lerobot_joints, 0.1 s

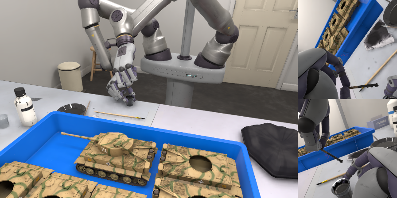R joints 22 56 128 143 66 -141, 513 -108 25, 36 76 -54, 93 -35 13, 8, tips 16 27 136, 24 71 138, 5 32 85, -11 29 75. L joints -43 62 87 -67 63 88, 553 -69 104, -9 39 -92, -99 -15 3, 0, tips 18 -42 112, 23 -56 114, 6 -32 83, -11 -28 73. Camera 1139 213 412, -82 -30 -48, -36 93 3
{"right_j1.pos": 21.9, "right_j2.pos": 55.7, "right_j3.pos": 128.3, "right_j4.pos": 142.5, "right_j5.pos": 65.5, "right_j6.pos": -140.7, "right_grip.pos": 8, "right_thumb_x.pos": 16.2, "right_thumb_y.pos": 26.7, "right_thumb_z.pos": 136.2, "right_index_x.pos": 24.2, "right_index_y.pos": 71.1, "right_index_z.pos": 137.6, "right_middle_x.pos": 5.5, "right_middle_y.pos": 32.2, "right_middle_z.pos": 85.1, "right_ring_x.pos": -11.0, "right_ring_y.pos": 28.8, "right_ring_z.pos": 75.2, "left_j1.pos": -43.3, "left_j2.pos": 62.1, "left_j3.pos": 86.5, "left_j4.pos": -67.5, "left_j5.pos": 63.0, "left_j6.pos": 88.2, "left_grip.pos": 0, "left_thumb_x.pos": 17.5, "left_thumb_y.pos": -42.2, "left_thumb_z.pos": 112.5, "left_index_x.pos": 23.5, "left_index_y.pos": -55.7, "left_index_z.pos": 113.9, "left_middle_x.pos": 5.5, "left_middle_y.pos": -31.7, "left_middle_z.pos": 82.9, "left_ring_x.pos": -11.0, "left_ring_y.pos": -28.3, "left_ring_z.pos": 73.2}

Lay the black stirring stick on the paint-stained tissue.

{"right_j1.pos": 21.9, "right_j2.pos": 55.7, "right_j3.pos": 128.3, "right_j4.pos": 142.5, "right_j5.pos": 65.5, "right_j6.pos": -140.7, "right_grip.pos": 0, "right_thumb_x.pos": 16.5, "right_thumb_y.pos": 30.1, "right_thumb_z.pos": 135.6, "right_index_x.pos": 23.5, "right_index_y.pos": 67.9, "right_index_z.pos": 136.9, "right_middle_x.pos": 5.5, "right_middle_y.pos": 32.1, "right_middle_z.pos": 84.9, "right_ring_x.pos": -10.9, "right_ring_y.pos": 28.9, "right_ring_z.pos": 75.2, "left_j1.pos": -42.6, "left_j2.pos": 62.9, "left_j3.pos": 83.3, "left_j4.pos": -67.9, "left_j5.pos": 62.4, "left_j6.pos": 94.9, "left_grip.pos": 0, "left_thumb_x.pos": 17.6, "left_thumb_y.pos": -43.9, "left_thumb_z.pos": 111.1, "left_index_x.pos": 23.5, "left_index_y.pos": -52.9, "left_index_z.pos": 112.1, "left_middle_x.pos": 5.5, "left_middle_y.pos": -31.7, "left_middle_z.pos": 82.7, "left_ring_x.pos": -10.8, "left_ring_y.pos": -27.7, "left_ring_z.pos": 73.8}
